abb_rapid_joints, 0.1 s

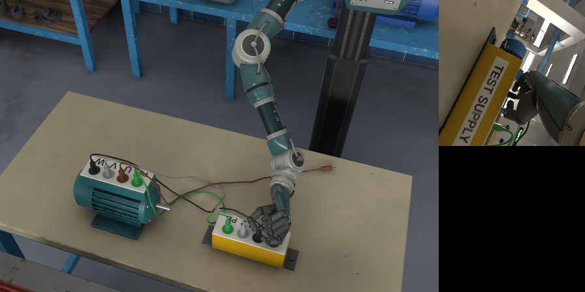R joints 61 25 -103 58 -35 -49 50, 765 -194 97, 73 -66 -20, 68 73 7, 11, tips 17 28 106, 17 66 108, 6 43 74, -10 39 66, -21 38 59. Torso joints 844. Base. Camera 1426 -138 1163, -65 -15 -75, -22 97 0
MoveAbsJ [61.3,25.2,-102.8,57.9,-35.2,-49.3,50.5], vmax, fine, tool0;
g_MoveTo 11.4;
Set_thumb [17.4,28.3,106.2];
Set_index [17.4,66.1,107.6];
Set_middle [6.3,43.3,74.0];
Set_ring [-9.6,39.5,65.6];
Set_little [-21.1,38.4,58.5];
Set_torso [843.8];
Set_base [0.0,0.0,0.0];

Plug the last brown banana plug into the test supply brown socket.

MoveAbsJ [61.3,25.8,-102.6,59.9,-34.6,-50.4,49.3], vmax, fine, tool0;
g_MoveTo 11.7;
Set_thumb [17.4,28.2,106.2];
Set_index [17.3,65.7,107.5];
Set_middle [6.3,43.4,74.2];
Set_ring [-9.6,40.5,65.9];
Set_little [-21.1,39.4,59.5];
Set_base [0.0,-0.1,0.0];
